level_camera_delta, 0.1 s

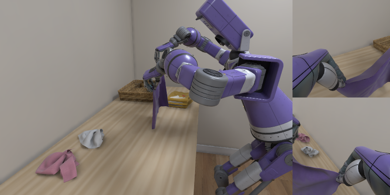R 75 166 1177, -23 97 1, -97 -23 -12, 0, tips 16 42 125, 17 52 126, 4 46 125, -12 47 122. L 28 252 966, 9 89 44, 94 7 -33, 0, tips 10 -39 124, 18 -47 124, 5 -50 126, -13 -47 122. Base. Camera 1333, -1 30 95, 100 3 0

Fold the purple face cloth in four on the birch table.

R508511499499513498500t502522490i503483493m501495497r500501499 L501485490486496507501t508476490i502511495m500509495r500500500 B500500500
